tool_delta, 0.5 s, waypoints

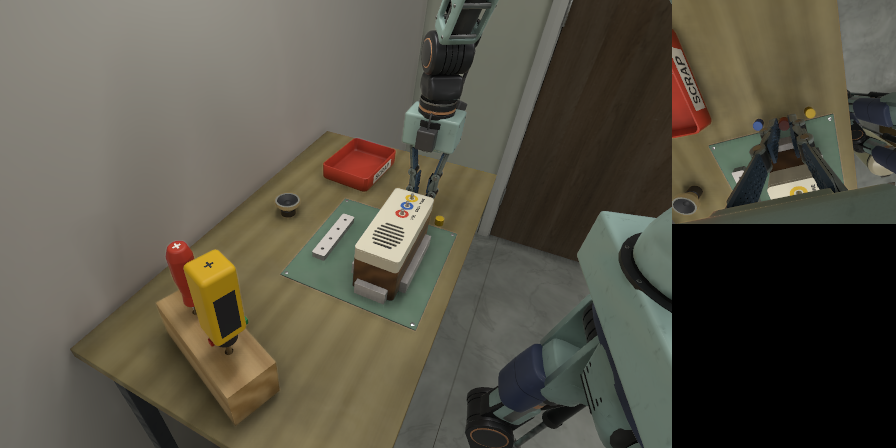R 183 476 667, 1 100 -1, 89 -1 -46, 17. Camera 525, 1 64 77, 100 -2 0

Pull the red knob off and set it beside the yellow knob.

R500500525501500500483
